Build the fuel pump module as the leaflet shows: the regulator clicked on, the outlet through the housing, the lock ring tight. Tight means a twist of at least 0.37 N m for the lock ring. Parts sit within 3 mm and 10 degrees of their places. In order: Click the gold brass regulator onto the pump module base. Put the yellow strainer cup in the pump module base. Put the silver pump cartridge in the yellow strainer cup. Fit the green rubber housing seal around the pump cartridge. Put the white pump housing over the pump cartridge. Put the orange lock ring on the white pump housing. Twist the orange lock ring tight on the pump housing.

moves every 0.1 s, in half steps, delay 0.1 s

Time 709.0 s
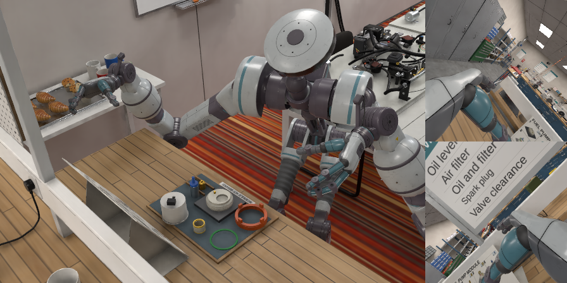C534 R379710629521513403403490477119t521486652i530630654m506630655e435808725 L544705515404529499496490599119t521513652i530370654m506370654e652787537

hold
R500498500 L500496500
R500490500e501488504 L501488501e501488501
R501478501e501476507 L501478501e503478503
R501466501e501464507 L501466501e503466506
R501458501e501458507 L501458501e503458506
R500448500e498450507 L501448501e501450504
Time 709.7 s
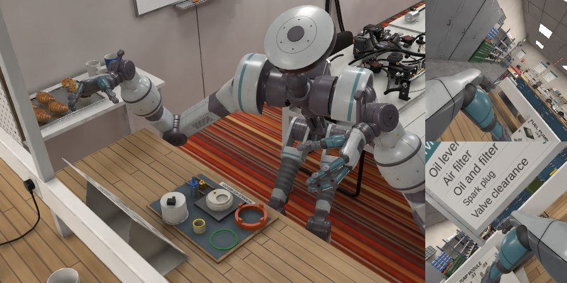C534 R379706629521513403403490477119t521486652i530630654m506630655e435804726 L544701515404529499496490599119t521513652i530370654m506370654e652783537

R501442501e494444505 L500442500e500444500
R501440501499500501500e493444504 L500440500e499444499
R500444500e494446503 L500444500499500501500e499446499
R499454501e497454503 L500454500e500456503
R499458501e499458501 L500460500e501460504
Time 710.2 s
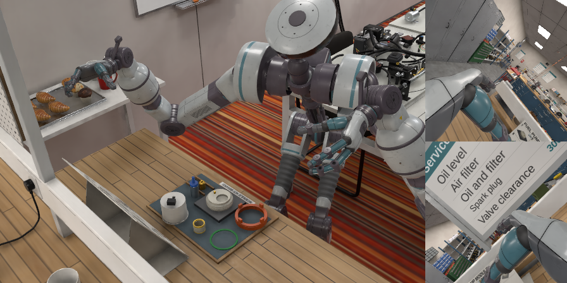C534 R379692630521513403403489477119t521486652i530630654m506630655e433790727 L544687515404529499496490599119t521513652i530370654m506370654e652769537

R500458500e499458501 L500456500e499456501
R500456500e497458500 L500456500e499456501
R500462500e501462499 L500460500e498460504
R500458500e501458499 L500458500e500458506
R500454500e500454500 L501452501e498452504
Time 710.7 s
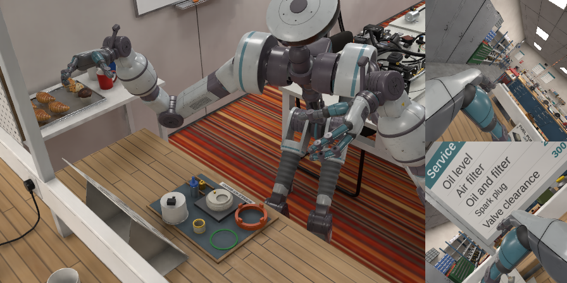C534 R379681630521513403403489477119t521486652i530630654m506630655e433780727 L544676515404529499496491600119t521513652i530370654m506370654e652759538

R501452501e500454500 L501454501e501452504
R501454501e500456500 L501454501e501454504
R500452500e499456499 L500454500e500454506
R500456500e501456499 L500456500e501456507
R500458500e504458499 L499458501e501458510
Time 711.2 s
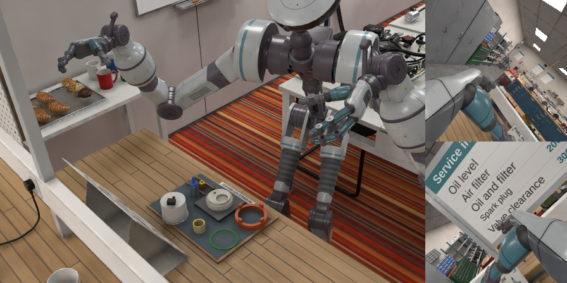C534 R379670630521513403403489477119t521486652i530630654m506630655e433768727 L544664515404528499496491600119t521513652i530370654m506370654e652747539

R500456500e504456499 L500454503e501454510
R501448501e503452497 L501450501e501450510
R501452501e503452497 L500452500e502452511
R500456500e506456497 L499456499e502454514
R499462499e509458497 L499462499e502458517
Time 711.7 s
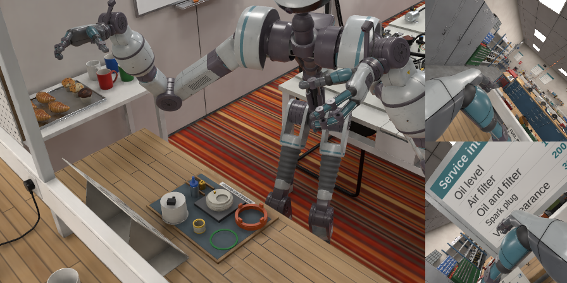C534 R379658630521513403403489477119t521486652i530630654m506630655e433757726 L544653516404529499496491600119t521513652i530370654m506370654e652736542

R499466499e511460498 L500468497e505464523
R497476497e514466500 L500478497e506472527
R497490497501500499500e513478502 L499490496501500499500e502484520
R497502497 L499502496
L497506497
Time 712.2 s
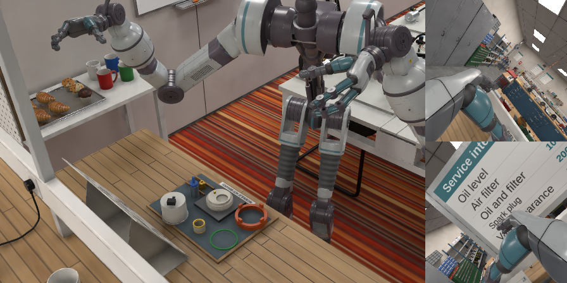C534 R379651630522513403403489477119t521486652i530630654m506630655e436748726 L544646515404529499496491599119t521513652i530370654m506370654e653728547

hold
hold
hold
hold
Li499500500m500502500
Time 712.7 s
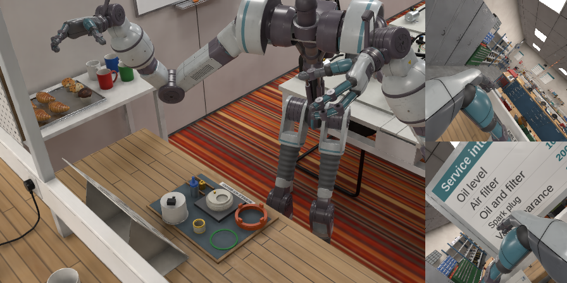C534 R378652629522513403403490477119t521486652i530630654m506630655e436748726 L544647515404529499496490599119t521513652i530370654m506370654e653728548

Li497500500m500524498
Li494500500m500554482
Li493500499m502565454
Lm503546449
Lm502519465
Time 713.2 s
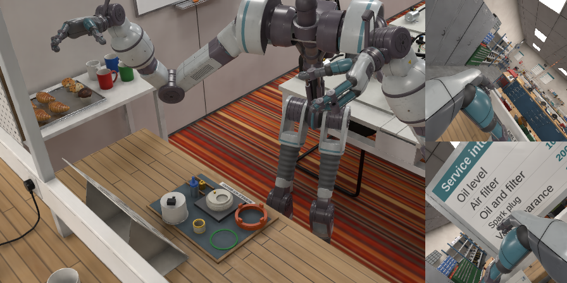C534 R378652629522513403403490477119t521486652i530630654m506630655e436748726 L544647515404529499496490599094t521514652i524372654m506427633e653728548

hold
Lm500502492
Li500501500m500500494
R510512496503498500500t500503501i500497501m500496500 L490510504500498500500t500497501i500504501
R524534491507496502500t500507501i500493501m500493500 L471528510500496497500t500493501i500506500
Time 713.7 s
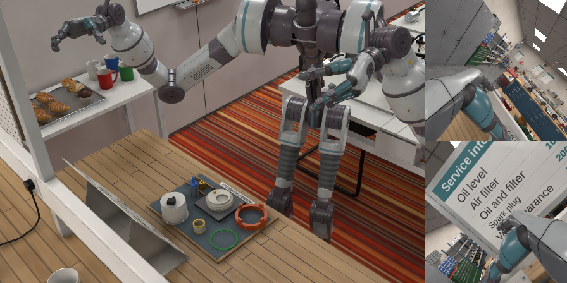C534 R378652629522513403403490477119t521486652i530630654m506630655e436748726 L544647515404529499496490599082t521514652i522376655m508446594e653728548

R542562486511494503500t500505501i500493501m500495500 L447552519500494494500t500490501i499506499
R554582482514492503500t500504500i500496500m500495500 L426566526500492494500t500490501i500507499
R564596478517488503500t500501500i500501500m500499500 L414580531500490494500t500490500i500508499
R569600477518488505500t500511502i500495501m500496500 L411584534499490493500t500490500i500509500
R570600476518488505500t500502500i500499500m500498500 L414586537499490493500t500490500i500510500
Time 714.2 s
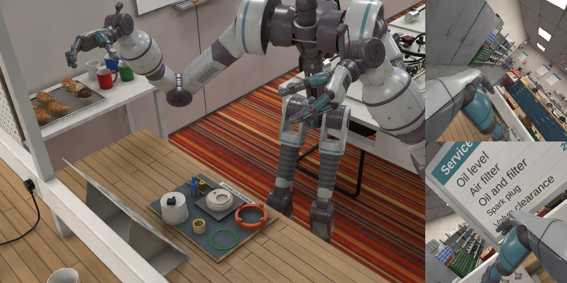C534 R390668626526523406405490471109t522494653i530622655m506623654e445756729 L530660519406533494490490599063t522500654i522389655m508445593e645734549

R570600476518488505500t500507501i500497501m500497500 L417588540500490492500t500490500i500510500e439540513
R570600476518486505500t500518501i500490501m500493500 L419588542502488493500t500490500i500511500e437540518
R569600477520486504500t500498499i500501499m500499500 L419588545500488492500t500490500i500511500e437540520
R569600477520486504500t500504500i500497500m500497500 L422590548499490493500t500490500i501510500e437542526
R569602477518488505500t500488498i500506498m500503500 L425592551500490492500t500490500i500505500e438544530
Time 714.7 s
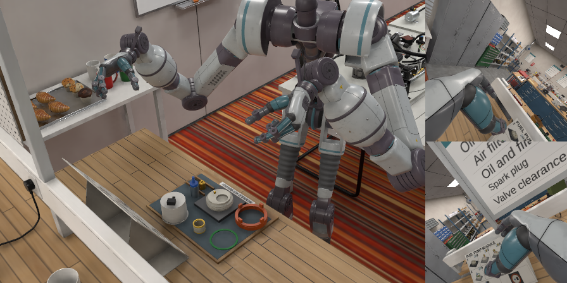C534 R408694620534538414409491460087t522508655i530614656m506617654e459765736 L510682528409538485480491598039t522484654i522405655m508445593e629745553

R570604476518488505500i500503499 L430592557502490493500t500491500i500504500e439546535
R572600474518488505500 L436588560500488492500t500493499i501511499m500500499e441542539
R570602476520488504500t500497500 L440596564500488492500t500501500i500502500m500500501e445544543
R570600476518488505500 L444592569499488493500t500499500m500500501e447544546
R570600476518488505500 L449594575500490492500e452544548
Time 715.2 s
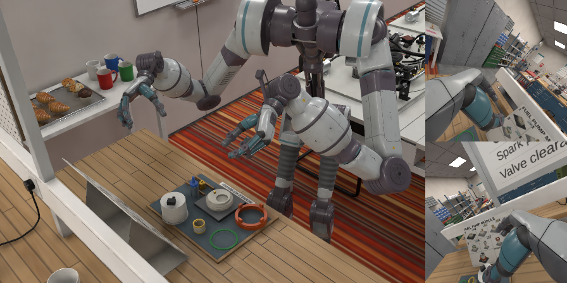C534 R426720614541552425414495450103t521496653i530620654m506619654e472770742 L493705542413544477471493595021t522473653i523417654m508446592e615756562

R569598477517488503500 L455592578500490492500e454542551
R560584479515490502500 L460590581502490493500e457540554
R547568483513492502500 L465592582502490493500e460540557
R529542490508494503500 L469590587500490492500e463538560
R513520496 L473590588500490492500e465538562
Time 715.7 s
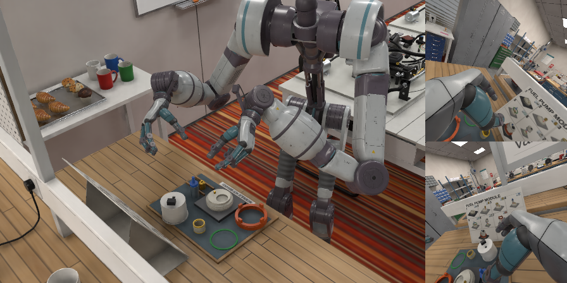C534 R442743610545563437419500442103t521496653i530620654m506619654e481773746 L482729562419550469462495592023t522472653i522413655m508445593e604767575

L477586593502490493500e467536564
L481588594502490493500e471536565
L484584594499490493500e472532567
L487586594500490492500e475530570
L488584593502490493500e483542596
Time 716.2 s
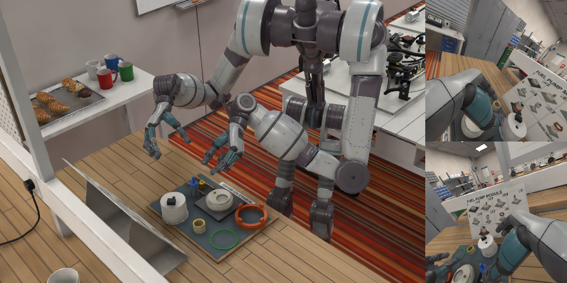C534 R444745609545565439420500441103t521496653i530620654m506619654e482773747 L477751584425554462453497588023t522472653i522413655m508445593e596776591

L490580592502492493500e497556637
L491572585500492494500e507556657
L495554568499494496500e512542648
L497534541500496497500e511524602
L499518517
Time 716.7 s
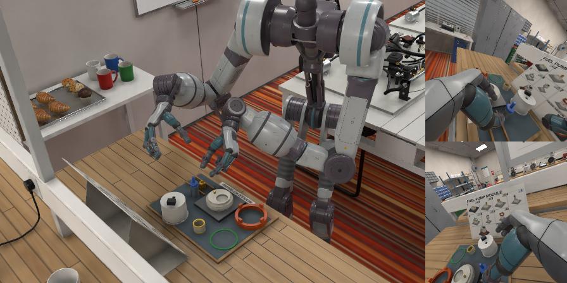C534 R443745609545565439420500441103t521496653i530620654m506619654e482772747 L474769605431558457447500585023t522472653i522413655m508445593e595787622

hold
hold
hold
L492516497e505504520
L485534492
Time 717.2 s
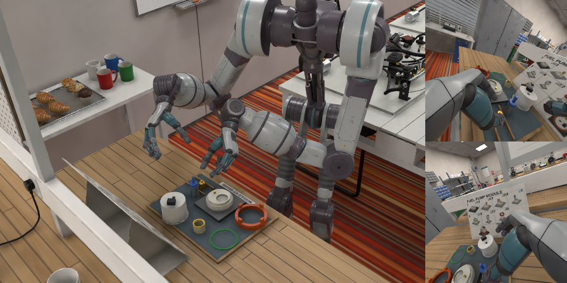C534 R444746609545565439420500441103t521496653i530620654m506619654e482772747 L474772607432559456446500584023t522472653i522413655m508445593e596788629

L476548486
L474544484
L474536484e493498490
L479526487e490494474
L488514492e492494474
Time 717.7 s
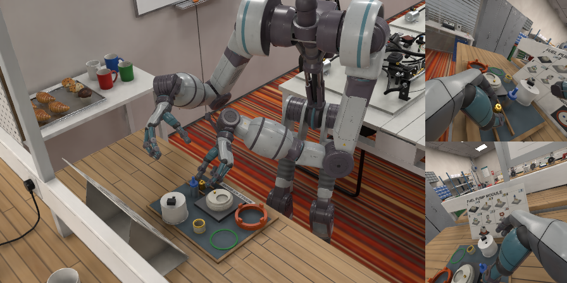C534 R443746609545565439419500441103t521496653i530620654m506619654e482772747 L469781604432559456446500584023t522472653i522413655m508445593e595789631

L496504496
hold
Lt500498500i500502500
Lt500494500i501505500
Lt500491500i501509500
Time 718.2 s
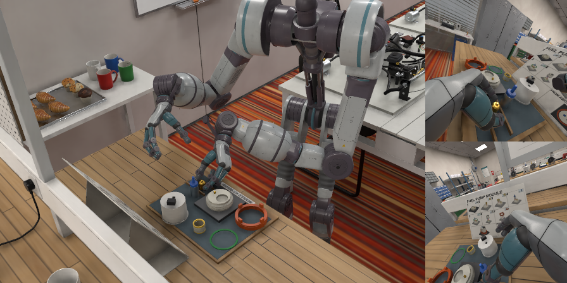C534 R444745609545565439420500441103t521496653i530620654m506619654e482772747 L467783603432559456446500584022t522472653i522413655m508445593e594788628

Lt500490500i501510500
Lt499489500i500505500
Lt499496500i500505500
Lt500499499i500504499m500500499
Lt501493497i502511497m500500497
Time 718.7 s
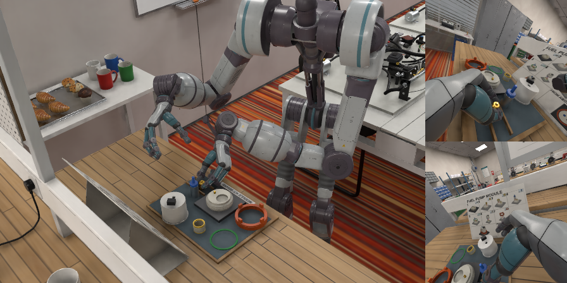C534 R444745609545565439420500441103t521496653i530620654m506619654e482772747 L467783603432559457446500584007t521461654i523422655m508446593e594788628

Lt502486495i503516494m500501496
Lt502484495i503516495m500500496
Lt502484495m500500496
Lm500500496
L500500500m500500496
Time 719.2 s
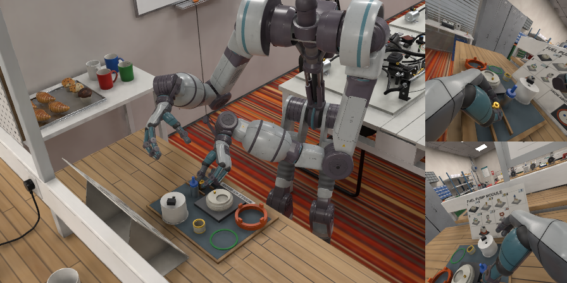C534 R443745609545565439420500441103t521496653i530620654m506619654e482772747 L467783603432559457446500584005t521461653i525425655m508446588e594788628

Lt502485496i502516495m500500496
hold
Lm500500496
L500490500500502500500
L500470500500504500500m500499497
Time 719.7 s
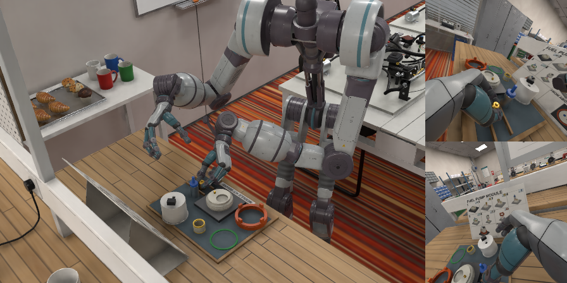C534 R444745609545565439420500441103t521496653i530620654m506619654e482772747 L467783603432559456446500584005t521461653i524425655m508445582e594788628

L502450496500514500500e507496472
L503438492500532500500e527494444
L512444475500548500500e561490410
L527454453501556501500e593482383
L538466429501560501500e621466363
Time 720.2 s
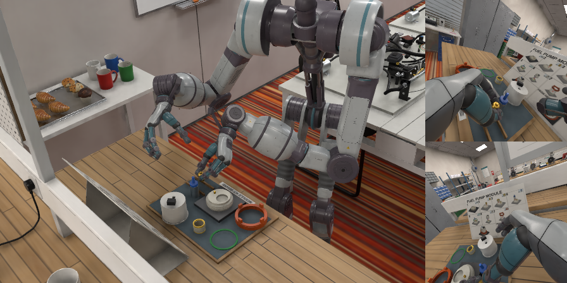C534 R443746609545564438420500441103t521496653i530620654m506619654e482772747 L467772602425559470463500593006t521461653i524425655m508444579e599787618

L547478412501560501500e638446352
L545486414501556501500e637432359
L541494426503548500500e620426377
L527498447503538500500
L515508469500526500500
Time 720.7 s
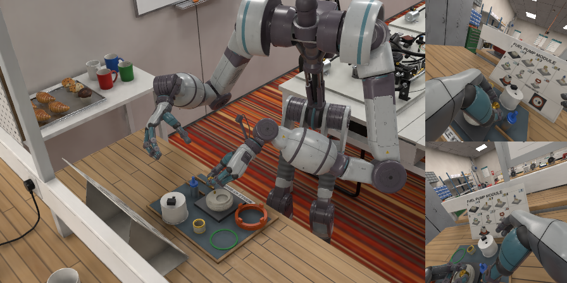C534 R444745609545564438419500441103t521496653i530620654m506619654e482773747 L477767585420559508509499600006t521461653i524425655m508444579e629774586

L508512488500516500500
L503508497t504484496i502515495m500500499
hold
hold
hold
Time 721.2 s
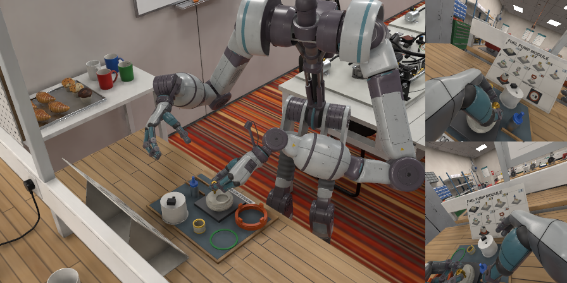C534 R443745609545565438419500441103t521496653i530620654m506619654e482772747 L479768582422559518522499598006t522461653i524425655m508444579e637768578

hold
L500504500503500500500
L497508500
L499512499
L500512500
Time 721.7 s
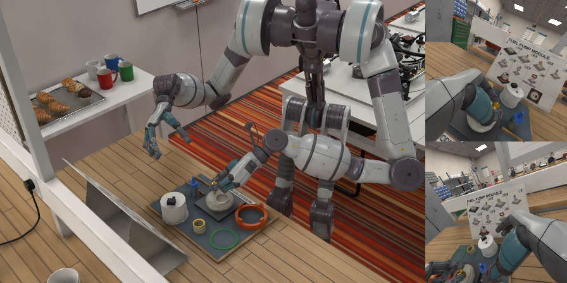C534 R444745609545565439420500441103t521496653i530620654m506619654e482772747 L479769582422559519522498598006t522461653i524425655m508444578e637768579

L500512500
L500510500
L500510500
L500512500
L500512500
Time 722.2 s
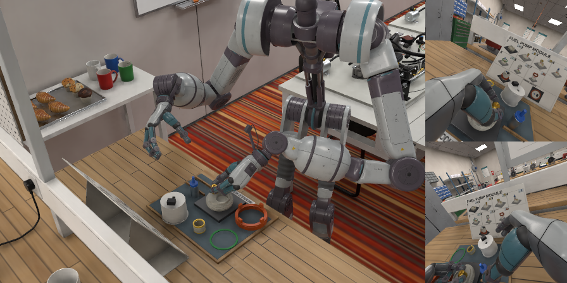C534 R444745609545565439420500441103t521496653i530620654m506619654e482772747 L479772582421559519522498598006t522461653i524425655m508444578e638769580

L500510500e503500500
L500510500e501500499
Le501500499
hold
hold
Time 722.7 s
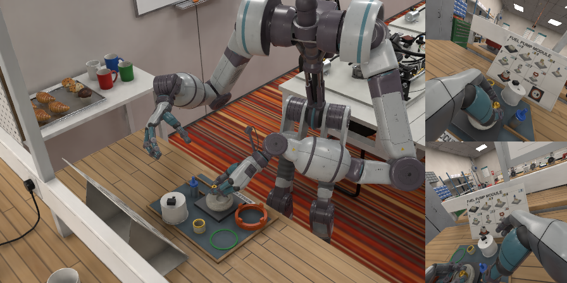C534 R444746609545565439419500441103t521496653i530620654m506619654e482772747 L479773582421559519522498598006t523461653i524425655m508444578e638769580

L500500500500500500500
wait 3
L500500500
hold
Lt501484495
hold
L500502500t501489497i501511497
L500506500t500497499i500503499
L501508499501500499500t500501500i500499500
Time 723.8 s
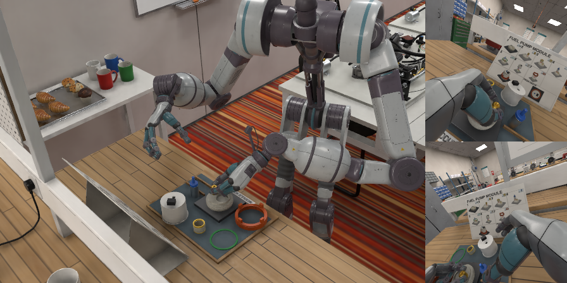C534 R443745609545565438420500441103t521496653i530620654m506619654e482772747 L479773582421559519522498598006t522461653i524425655m508444578e638769580

hold
Lt500501500
L500502500i500499500
Lt500503500i500497500
Lt499507500i499492500m500500502
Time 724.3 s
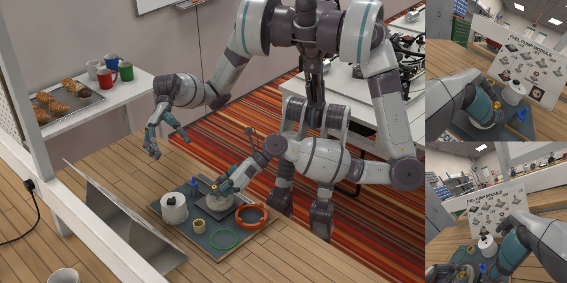C534 R443745609545565439420500441103t521496653i530620654m506619654e482773747 L479774582422559519522497598010t523464653i524423655m508444578e638769580

Lm500501509
Lt499503500m500502509
Lt499500500m500501509
Lm500501504
Lm500500503
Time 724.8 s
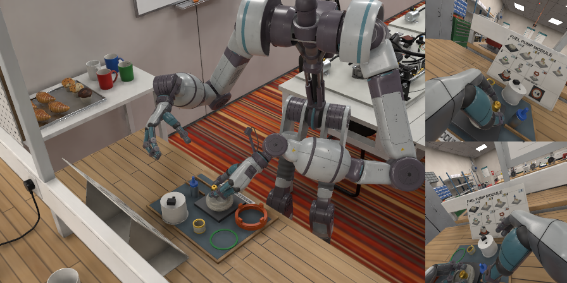C534 R443745609545565438420500441103t521496653i530620654m506619654e482772747 L479774582422559519522497597018t522469653i523415655m509447589e638769580

Lm500499503
hold
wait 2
L500498500
L503494500
L513476496
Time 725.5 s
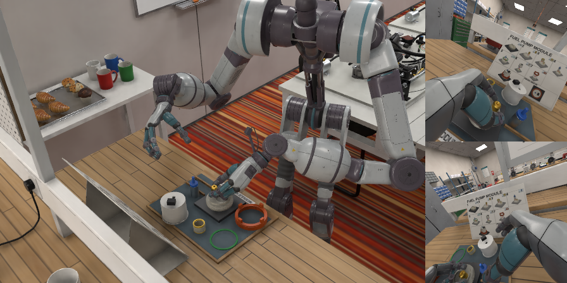C534 R444745609545565439420500441103t521496653i530620654m506619654e482772747 L479774582422559519522497597019t521469653i523415655m509446592e638769580

L522458488t500501500i499498500
L518446469499506501500t500505500i499495500e517464457
L506448445500510503500t500508500i499492500e516448438
L486466412500514503500t500509500i499491500e512438428
L473488392500516503500e505436432
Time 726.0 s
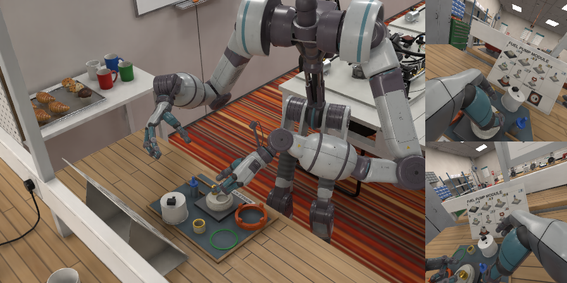C534 R444745609545564438419500441103t521496653i530620654m506619654e482773747 L482764576422558521525498597026t521474653i522410655m509446593e641763573

L466500381500518503500e501434434
L469506384500518503500e497436438
L474528399498518504500e496444449
L479550421500518506500
L489562453500514503500
